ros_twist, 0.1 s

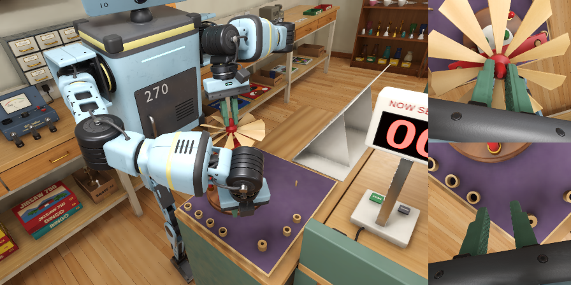R 537 -137 123, -25 18 -95, 60 80 -1, 26. L 405 -21 292, 16 -9 -98, -47 -88 1, 15. Base. Camera 846 -459 665, -63 52 -58, 69 71 -10

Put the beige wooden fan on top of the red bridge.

right_twist: {linear: {x: 0.000, y: 0.000, z: 0.000}, angular: {x: 0.00, y: 0.00, z: 0.00}}
right_gripper: {position: 0.026}
left_twist: {linear: {x: -0.002, y: -0.002, z: -0.029}, angular: {x: 0.00, y: 0.00, z: 0.00}}
left_gripper: {position: 0.000}
cmd_vel: {linear: {x: 0.000, y: 0.000}, angular: {z: 0.00}}
